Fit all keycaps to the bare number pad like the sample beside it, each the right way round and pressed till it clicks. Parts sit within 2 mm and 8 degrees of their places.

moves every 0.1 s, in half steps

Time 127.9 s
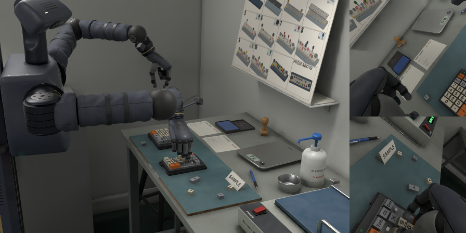C521 R510684625501600505534504406008t515530624i516563626m506544573r490540565l479539558e491615571 L486642704492600500400492498011t515472625i515435626m506456574r490460566l479461559e394593741

Rm500500501r500500501l500500501
Rt500498500
Ri500501500m500500501
R500498498m500500501
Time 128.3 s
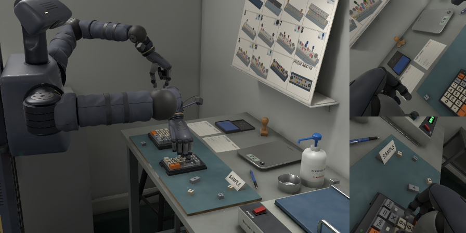C521 R510684625501600505534504406014t515526624i515567626m506544573r490540566l479539559e491615571 L486642704492600500400492498011t515472625i515435626m506456574r490460566l479461559e394593741

R502490496494500498500
R504484494486500497500e493474524
R505486488478500495500e490468533
R507492482474500494500e488472535
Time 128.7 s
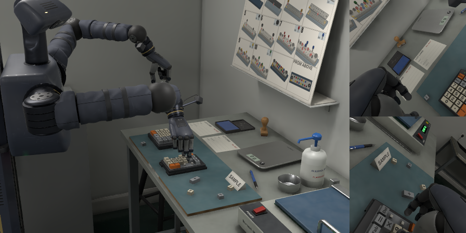C521 R511681623503600493534492406014t515526624i515567626m507544574r490540566l479539559e490611575 L486642704492600500400492498011t515472625i515435626m506456574r490460566l479461559e394593741

R507502484480500495500e491490525
R503508490e497498510
R500516496e500512504
R498522498e502524502
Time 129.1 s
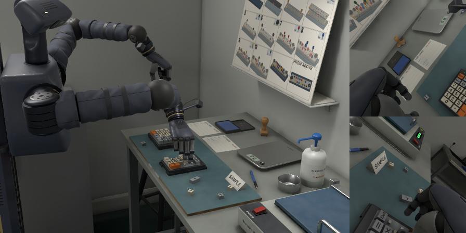C521 R512683621505599487534486407013t515527624i515567626m507544574r490540566l479539559e489610578 L486642704492600500400492498011t515472625i515435626m506456574r490460566l479461559e394593741

R496528500e502530500
R496536498e502534500
R496538496e500532502
Rt498493502
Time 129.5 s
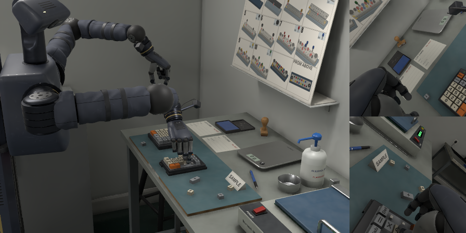C521 R510684622506599488534487407007t517533622i515567626m507544574r490540566l479539559e489614578 L485641704492600500400492498011t515472625i515435626m506456574r490460566l479461559e394593741

Rt497491503
Rt497489504
R503530490t497488504
R503512492t496486504e498496504
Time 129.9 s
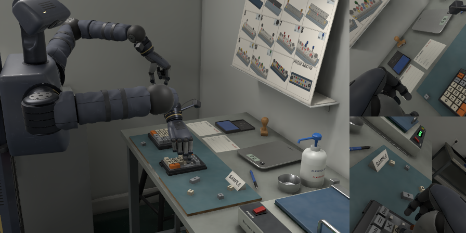C521 R511683622506599489534487407009t517532623i515567626m507544574r490540566l479539559e489614577 L485641704492600500400492498011t515472625i515435626m506456574r490460566l479461559e394593741

R503496488496498504500t497491503i500498500e498472502
R508490471502488506500t498496501i500497500m500500499e506462470
R515488449508476507500t499500500i500498500m499500500
R525500418517462509500t500503499
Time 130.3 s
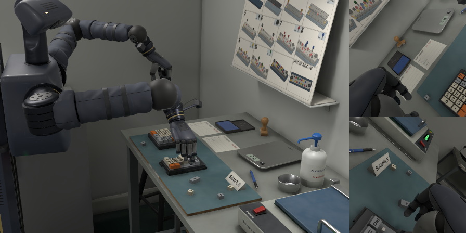C521 R513682614503600493546492411013t515527625i515565626m506544574r490540566l479539559e490607570 L486642705492600500400492498011t515472625i515435626m506456574r490460566l479461559e394593741

R532520402523454513500m500500501
R525526420519462513500
R515520451510476507500
R507512480504488504500
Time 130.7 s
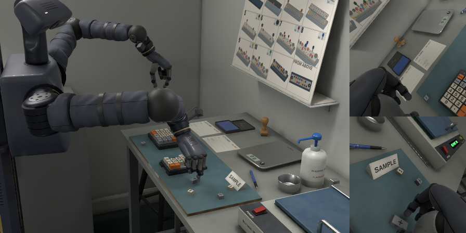C521 R518686599496600505566506425011t515528624i515565626m506544574r490540566l479539559e492606544 L486641704492600500400492498011t515472625i515435626m506456574r490460566l479461559e394593741

hold
hold
hold
hold
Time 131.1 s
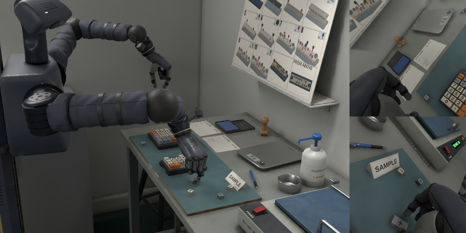C521 R518687599495600505566507425011t515528624i515565626m506544574r490540566l479539559e492606543 L486642704492600500400492498011t515472625i515435626m506456574r490460566l479461559e394593741

hold
R500514500
R502526500t500504500i500495500e502510508
R500522498i500494500e500504508
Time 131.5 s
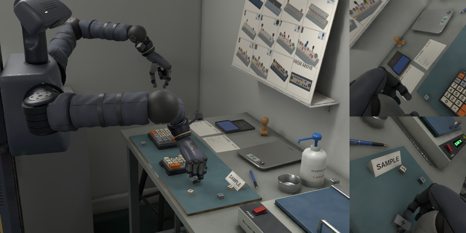C521 R518689599495600505566507425010t515529624i515564626m506544574r490540566l479539559e492607544 L486642704492600500400492498011t515472625i515435626m506456574r490460566l479461559e394593741

R500510500t500504500i501494500e500500504
Rt500504500i501494500e500502500
Rt500501499i500498499m500500499
Rr500500499l500500499
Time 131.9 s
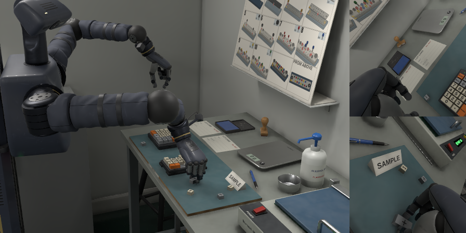C521 R518691599496600505566507425005t515531625i516559626m506544574r490540566l479539559e492607544 L486642704492600500400492498011t515472625i515435626m506456574r490460566l479461559e394593741

Rm500500498
Rt500501500
hold
R498496502500502500500
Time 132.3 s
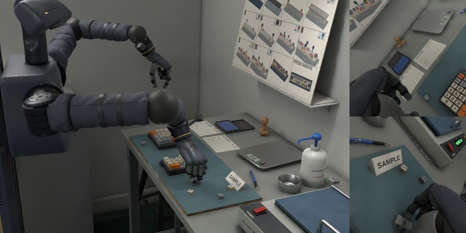C521 R518691599495600505566507425006t515531624i516560625m506544573r490540565l478539559e492607544 L486642704492600500400492498011t515472625i515435626m506456574r490460566l479461559e394593741

R491480521500512500500
R481464547500524498500
R471454576500536498500
R464456590500544500500
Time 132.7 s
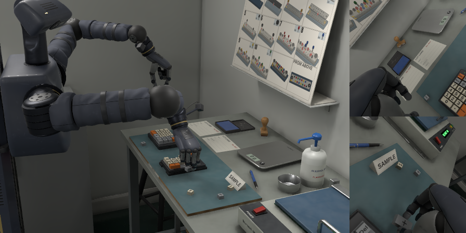C521 R514684609497600506553506415006t515531624i516560625m506544573r490540565l478539559e492606553 L486642704492600500400492498011t515472625i515435626m506456574r490460566l479461559e394593741

R469478574500536500500e495504582
R479504545500524500500
R491510519500512500500
R498506504
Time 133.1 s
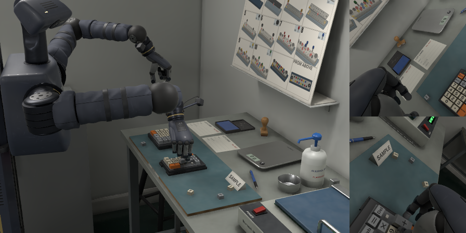C521 R509682620498600506535506407006t515531624i516560625m506544573r490540565l478539559e491608566 L486642704492600500400492498011t515472625i515435626m506456574r490460566l479461559e394593741

hold
hold
R500502498502500502500
R502506498
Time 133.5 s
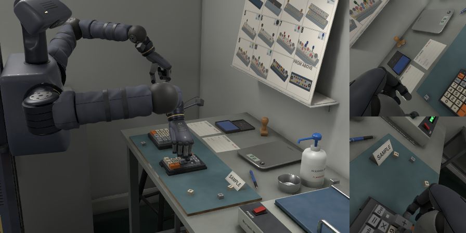C521 R510683620498600507535507407006t515531624i516560625m506544573r490540565l478539559e491608566 L486642704492600500400492498011t515472625i515435626m506456574r490460566l479461559e394593741

R502506498t500501500i500499500
R500504498t500499500i500501500
Rt500498500i500502500
Rt500496500i500504500
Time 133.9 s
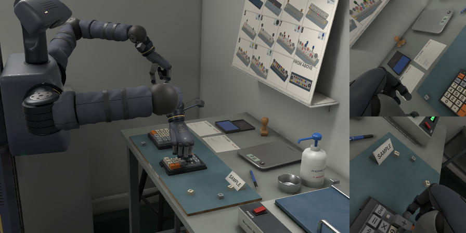C521 R510684620497600507535507407008t515529624i516561625m506544573r490540565l478539559e491609566 L486642704492600500400492498011t515472625i515435626m506456574r490460566l479461559e394593741

Rt500496500i499506500
Rt500498500m500500501r500500501l500500501
hold
Ri500502500m500500501
R500498500l501500500
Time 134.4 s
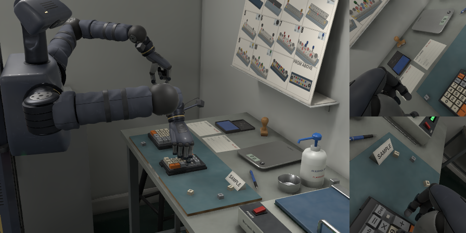C521 R510684620497600507535507407014t515526624i515566625m506544574r490540566l478539559e491609566 L486642704492600500400492498011t515472625i515435626m506456574r490460566l479461559e394593741

R500490498492500498500
R502482494484500495500
R503486488475500490500
R505494484471500488500
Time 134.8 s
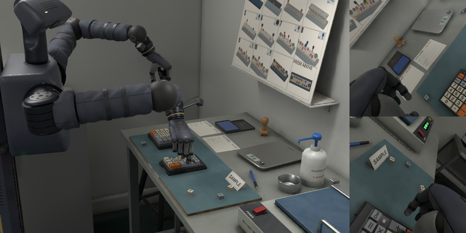C521 R510681618501600496535496406014t515526624i515567625m507544574r490540566l479539559e491608570 L486642704492600500400492498011t515472625i515435626m506456574r490460566l479461559e394593741

R503500488480500493500
R502506492492500497500
R500514494
R498522498
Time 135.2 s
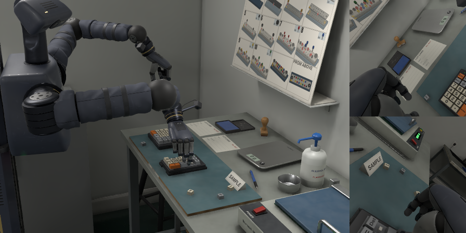C521 R511682615505599487535486407014t515526624i515567625m507544574r490540566l479539559e490609573 L486642704492600500400492498011t515472625i515435626m506456574r490460566l479461559e394593741

R496528502
R496536500
R498536496
Rt499494502
